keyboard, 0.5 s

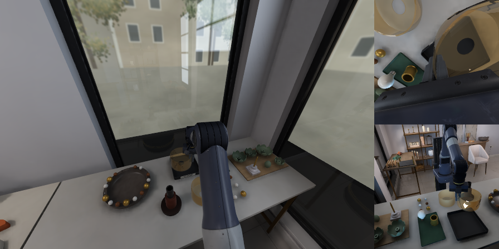R 30 620 608, 1 100 0, -100 1 10, 5. Base. Camera 775, 0 50 87, 100 0 0

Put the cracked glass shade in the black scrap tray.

> d17 f61 w66 e2 x5
